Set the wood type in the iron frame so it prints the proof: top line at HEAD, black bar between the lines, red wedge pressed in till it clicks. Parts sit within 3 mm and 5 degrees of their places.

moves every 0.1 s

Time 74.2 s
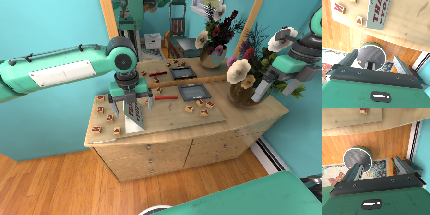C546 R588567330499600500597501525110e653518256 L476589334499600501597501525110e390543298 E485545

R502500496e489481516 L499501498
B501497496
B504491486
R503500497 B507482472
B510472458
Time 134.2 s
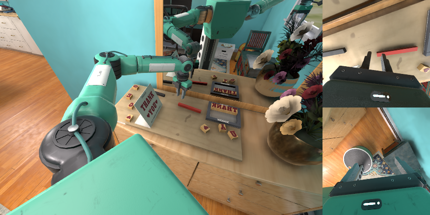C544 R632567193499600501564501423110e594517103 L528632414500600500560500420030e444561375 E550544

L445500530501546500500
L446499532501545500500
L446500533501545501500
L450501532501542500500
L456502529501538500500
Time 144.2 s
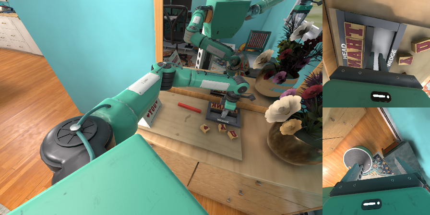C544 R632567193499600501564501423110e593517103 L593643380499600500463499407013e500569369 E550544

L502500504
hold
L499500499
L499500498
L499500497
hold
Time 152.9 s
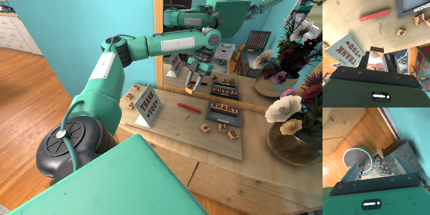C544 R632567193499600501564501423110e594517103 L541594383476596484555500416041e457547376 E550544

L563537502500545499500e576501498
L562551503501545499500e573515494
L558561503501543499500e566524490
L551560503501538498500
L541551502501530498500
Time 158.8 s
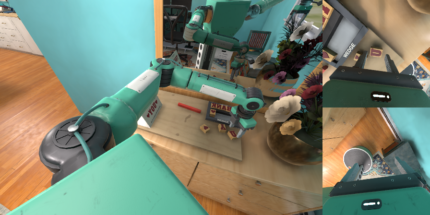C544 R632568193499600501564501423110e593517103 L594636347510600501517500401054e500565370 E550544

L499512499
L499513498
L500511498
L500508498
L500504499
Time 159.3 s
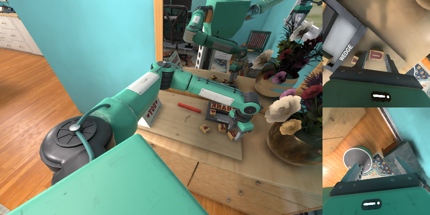C544 R632568193499600501564501423110e593517103 L594641347510600501517500401054e500568369 E550544

hold
hold
L500500498500500500479
hold
hold
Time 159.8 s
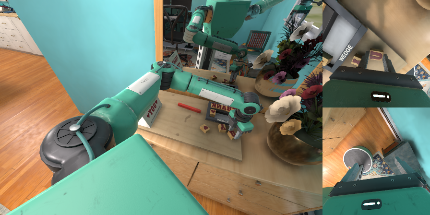C544 R632568193499600501564501423110e593517103 L595641347510600501517500401041e500568369 E550544

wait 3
L499494498
L499487499
L499480500501501500500e501491501
L499477502500502500500
L497479510500506500500
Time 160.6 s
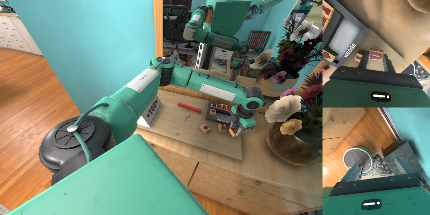C544 R632567193499600501564501423110e593517103 L594633348510600502516500401041e499563370 E550544

L494484521500510500500
L491491536500516500500
L489497546500520500500
L488501549500522500500e485503504
L488502546501521499500
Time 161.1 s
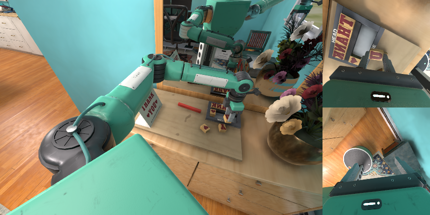C545 R632567193499600501564501423110e593517103 L590629368509600498486499401041e491561373 E550544

L490502537501518499500
L492503528501514500500
L495503517501508500500
L497503510500505500500
hold
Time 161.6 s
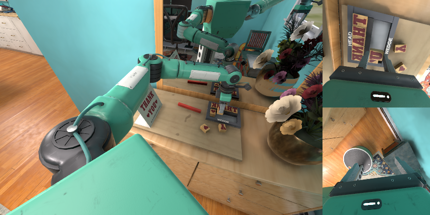C545 R632567193499600501564501423110e593517103 L586631382509600496464500407041e487562373 E550544

L500500500
hold
hold
hold
L500502498
L500503498
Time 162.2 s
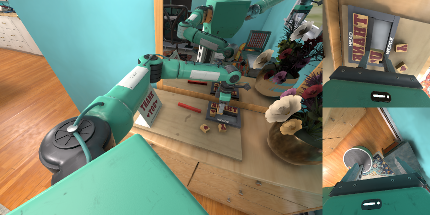C544 R632567193499600501564501423110e593517103 L586631382509600496464499407041e488563373 E550544

L499506498
L499509498
L499513498
L500513499
L499512500
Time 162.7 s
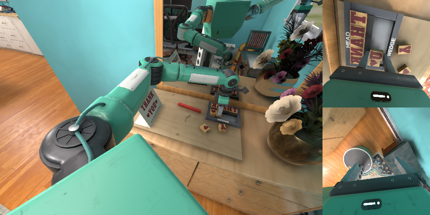C545 R632567193499600501564501423110e593517103 L586637382509600496464499407041e488565373 E550544

L499509501
L499507501
L499504500
L499501500500500500500
L500500500
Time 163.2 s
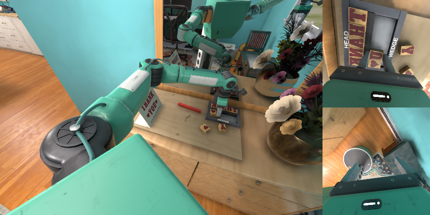C544 R632567193499600501564501423110e593517103 L586639383509599495464499407041e488567373 E550544

L500500500
hold
L500500500500501500510
L500500500500501500508e508501498
Le508500498
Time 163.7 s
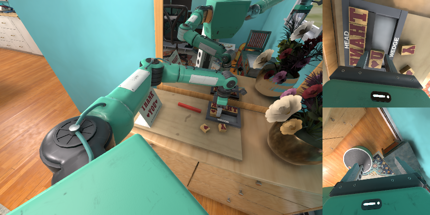C545 R632567193499600501564501423110e593517103 L586639383509599495463498407049e489566373 E550544

L500499498501500500500
hold
L499500498
hold
hold
L500492498
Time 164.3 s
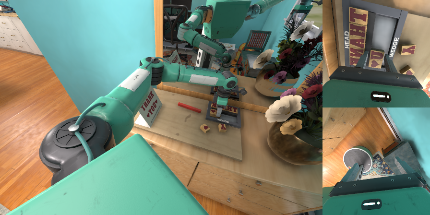C545 R632567193499600501564501423110e593517103 L586639383508600495463499407049e489565373 E550544

L499483498
L498473498500499500500
L496469500500498500505
L487472506500493500500
L474479512500487501500
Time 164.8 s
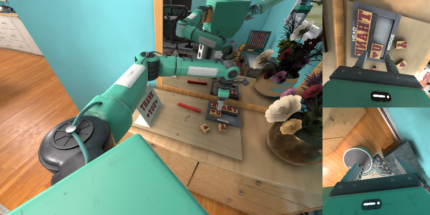C544 R632567193499600501564501423110e593517103 L582626385509600496470499405054e485560374 E550544

L458489520501480502500
L446496526501473502500e460497506
L438500530500469502500
L437500531500468502500
L436500532500467503500
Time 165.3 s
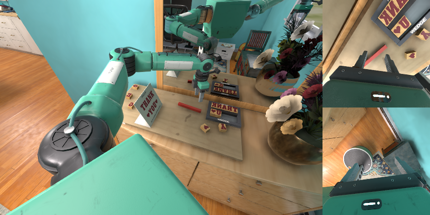C545 R632566193499600501564501423110e594517103 L553623401506600501521500402054e460557377 E550544

L434500532499467503500
L435500532499468503500e463499495
L435501533499467503500
L435500533499468502500
L436500531499470502500
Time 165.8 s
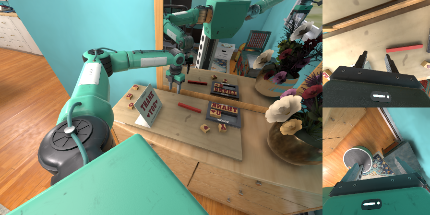C545 R632567193499600501564501423110e594517103 L518624419502600501573500431054e436557373 E550544

L435499532499473502500
L435500532499477502500
L435500533500483501500e485499495
L435500533500489500500
L436499532500494500500
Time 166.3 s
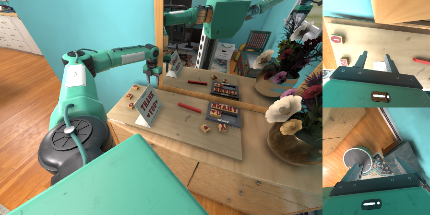C545 R632567193499600501564501423110e594517103 L484624438500600500591500459054e420557367 E550544

L437500531
L442503529501499501500
L447507526
L458514520
L470519514
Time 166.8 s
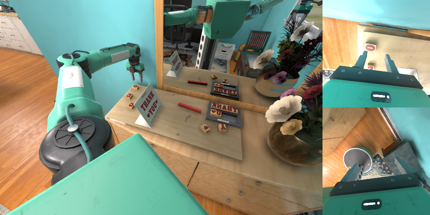C545 R632567193499600501564501423110e594517103 L457629452499600500592501460054e416558365 E550544

L480519508
L490514504
L495507500
L498503498
hold
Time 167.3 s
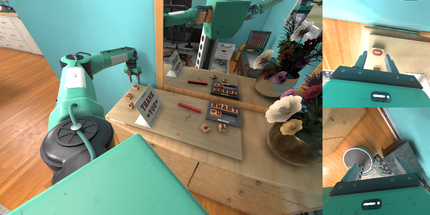C545 R632567193499600501564501423110e594517103 L452634454499600500592501460054e417559365 E550544

hold
hold
L501501497
L502503496
L502508495500501500500
L501512495
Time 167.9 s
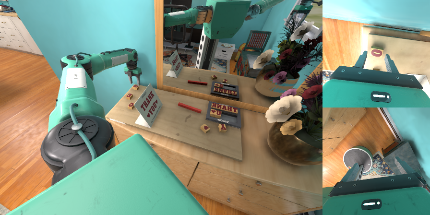C545 R632567193499600501564501423110e594517103 L453637453499600500591501459054e417560365 E550544

L500513496
L500512497
L500507498
L500503498
hold
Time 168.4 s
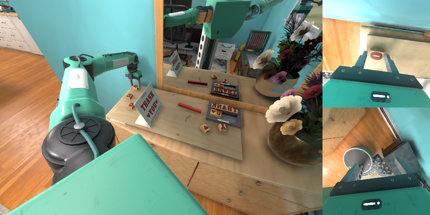C545 R632567193499600501564501423110e594517103 L453641453499600500591501459054e418561366 E550544

L500500497
L500500497500500500479
hold
hold
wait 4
L500493498
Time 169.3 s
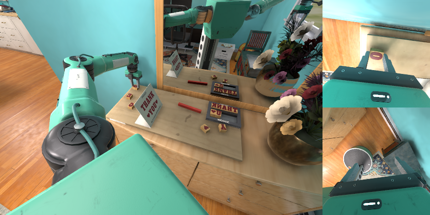C545 R632567193499600501564501423110e594517103 L453642453499600500591501459041e418561366 E550544

L500485498e515499507
L500478497
L503474495
L513477490
L525482485
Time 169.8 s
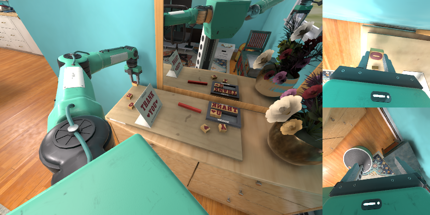C545 R632567193499600501564501423110e594517103 L455631452499600500591501459041e416558365 E550544

L539490478
L551497471
L558500467
L561500466
L561500466499502499500e530500515
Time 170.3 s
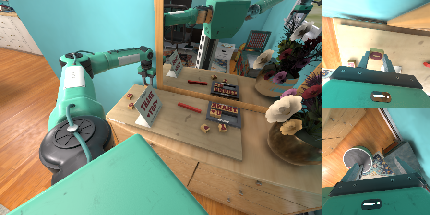C545 R632567193499600501564501423110e594517103 L481629438499600501591502459041e419558366 E550544

L562500465499504499500
L562499466499509500500
L562500465499516500500
L562500466500522500500
L561500466500527500500
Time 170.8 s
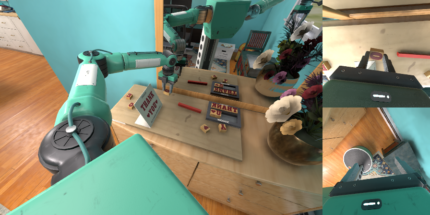C545 R632567193499600501564501423110e594517103 L514629421499600500580501440041e433558372 E550544

L561499467500529500500e549503512
L561499466500529499500e553502511
L562499466500529499500e554505508
L560500467500529500500e555507505
L561500467500529500500e561505503
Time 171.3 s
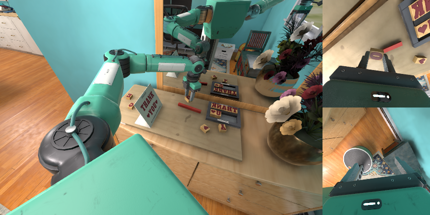C545 R632568193499600501564501423110e594517103 L547629404499600500538501407041e457559376 E550544

L561500467500529500500
L561499467500529499500
L560499467500528499500
L556500469500526499500e560507489
L549502473500523500500e553507486
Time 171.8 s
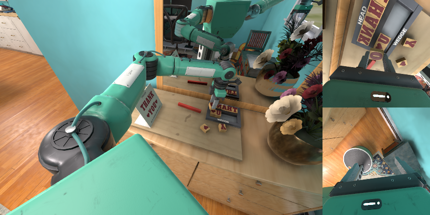C545 R632567193499600501564501423110e593517103 L578629387499600500487500401041e486560374 E550544

L540503478500519500500e546507486
L529505483500514499500
L518505489501509499500
L510503493501505499500
L504502496500503500500
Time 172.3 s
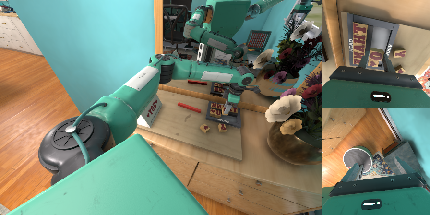C544 R632567193499600501564501423110e593517103 L593631380499600500464500407041e499561370 E550544

L501501498
hold
hold
hold
L499501498
L499503498
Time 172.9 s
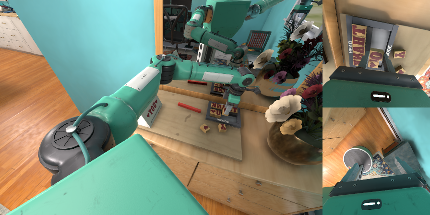C544 R632567193499600501564501423110e593517103 L593632379499600500463500407041e500561369 E550544

L499506498
L499509498
L499512498
L499513499
L499512500
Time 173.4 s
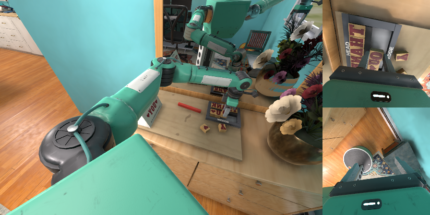C544 R632567193499600501564501423110e593517103 L593637380499600500463500407041e500564369 E550544

L499510500
L499506500
L499503500
L499501500
hold
hold
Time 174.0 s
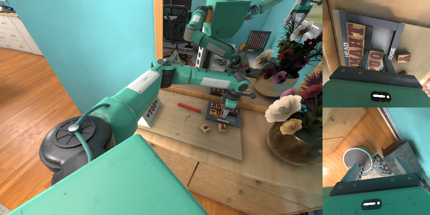C544 R632567193499600501564501423110e593517103 L593640380499600500463499407041e500566369 E550544

L499500500500500500510
L499500500500500500508
hold
L500500498
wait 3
L499496498
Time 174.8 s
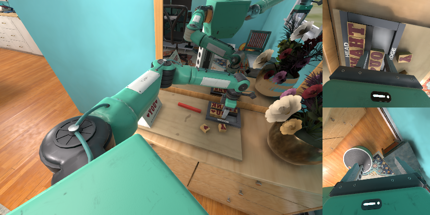C544 R632567193499600501564501423110e593517103 L593640381499600500463499407049e500566369 E550544

L499491498
L499486497
L498484495500499500497e504495499
L496485486500496500500
L492489477501493500500
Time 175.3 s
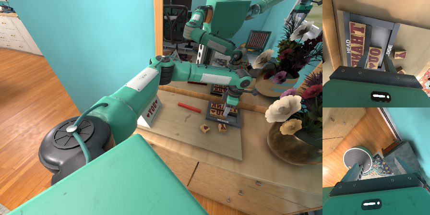C544 R632567193499600501564501423110e593517103 L592634378499600500465499406046e499562370 E550544

L488495468501490500500
L486500463500488500500
L487504464499489501500
L490506469499491501500
L493505478500494500500
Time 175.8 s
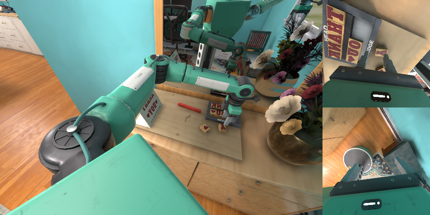C544 R632567193499600501564501423110e593517103 L586633362499600500483500401046e494563372 E550544

L495504486500496500500e499502500
L497502493e503503499
L499500497e502504499
hold
hold
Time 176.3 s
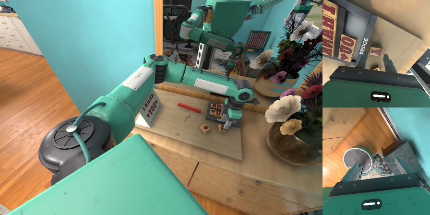C544 R632567193499600501564501423110e593517103 L584634359499600500487500401046e493562372 E550544

L500500498
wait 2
L500502498
L500504498
L500508499
L499511499
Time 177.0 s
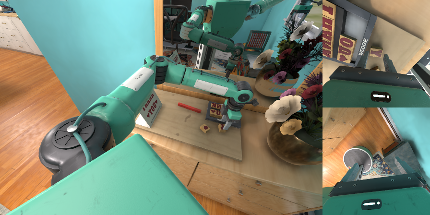C544 R632567193499600501564501423110e593517103 L585637359499600500487500401046e493563372 E550544

L499513498
L499512498
L500508499
L500504499
hold
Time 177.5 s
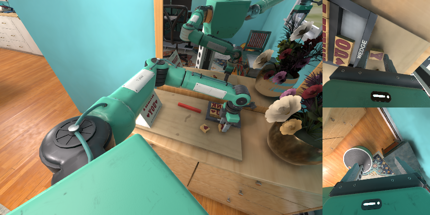C544 R632567193499600501564501423110e593517103 L584641358499600500487500401046e494566372 E550544

hold
L500500498500500500487
hold
hold
hold
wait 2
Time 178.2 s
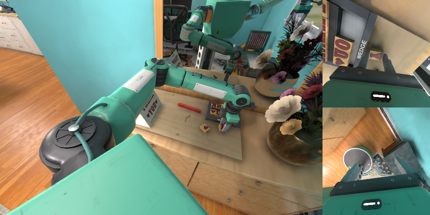C544 R632567193499600501564501423110e593517103 L585641358499600500487500401041e494566371 E550544

L499492499
L499482499
L500469499
L500461499500498500500e500486501
L499457502500491500500e500483501
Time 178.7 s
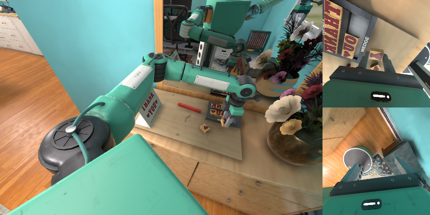C544 R632568193499600501564501423110e593517103 L584628359500600500489500401041e492561372 E550544

L498459506500482501500e499484501
L497467511500472501500
L497478515501463501500
L498489517501458500500
L498496517501455500500e500501500
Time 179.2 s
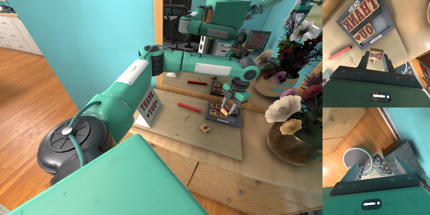C544 R632567193499600501564501423110e593517103 L583615367499600500549501413041e490554373 E550544

L499500516500455500500e500503500
L501500514500456500500e504503499
L503501512500455500500
L506500510501455500500
L508500508501455500500
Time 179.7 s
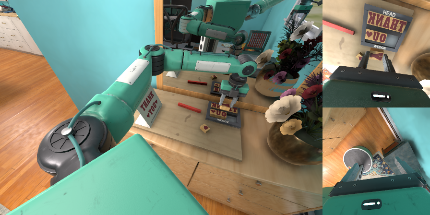C544 R632567193499600501564501423110e593517103 L585615374499600500597501476041e490553373 E550544

L510500506500455500500
L512500505500455500500e518504495
L514500503501455500500e521501493
L516499501501455500500e522504493
Re507486512 L517500499500456500500e523507491
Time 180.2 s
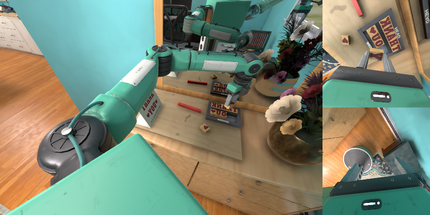C544 R632568193499600501564501423110e593518103 L592615377499600500583500555041e497554371 E550544

L517499499500459500500e523505491
L515502499500463500500e522506491
L513505498501471500500
L510513498501478500500
L506526497500486500500
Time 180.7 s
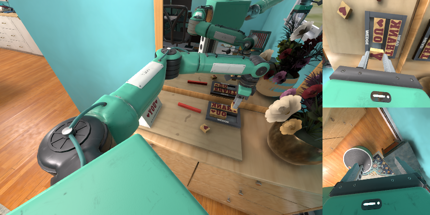C544 R632567193499600501564501423110e593517103 L599618377499600500542500591041e505554367 E550544

L503534498500492500500
L501533498
L500523499501499499500
L499513498
L499506498
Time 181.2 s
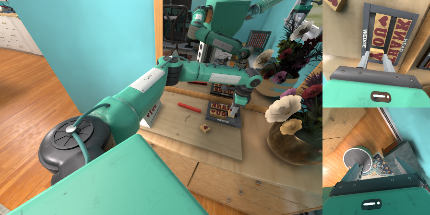C544 R632567193499600501564501423110e593517103 L600631377500600501537500593041e507561367 E550544

L500502498500500500500
hold
hold
L499499498
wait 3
L499501499500499500500
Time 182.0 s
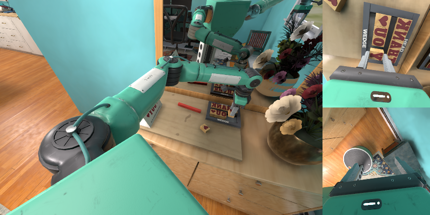C544 R632567193499600501564501423110e593517103 L600631377500600500537500593041e507562367 E550544

L498502499
L498505499
L498508498
L499511498e507508496
L499513499
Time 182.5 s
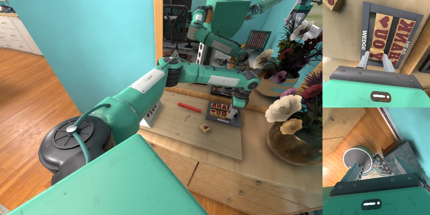C544 R632567193499600501564501423110e593516103 L599635377500600500536500593041e506562367 E550544

L499511500
L499509500
L499506501
L499504500
L499502500
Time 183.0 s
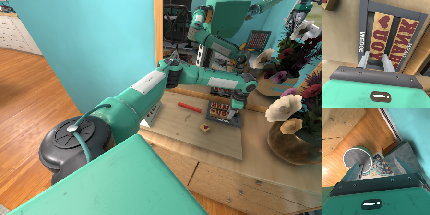C544 R632566193499600501564501423110e593516103 L599638378500600500536500593041e507564366 E550544

hold
hold
L499500500500500500510
L499500500500500500508
hold
hold
